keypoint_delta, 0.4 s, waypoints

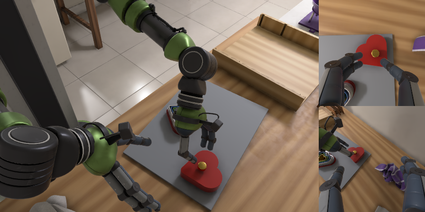R -22 479 236, 71 70 -2, 8 -11 -99, 126, tips 0 -75 146, 12 74 147, -12 74 147. L 110 614 359, 29 92 -25, -67 1 -74, 40, tips 0 28 145, 12 -29 146, -12 -28 146. Camera 709, 0 77 64, 100 0 0

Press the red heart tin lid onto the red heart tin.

R500500500 L506505471504504514484505505t500495500i500504500m500504500
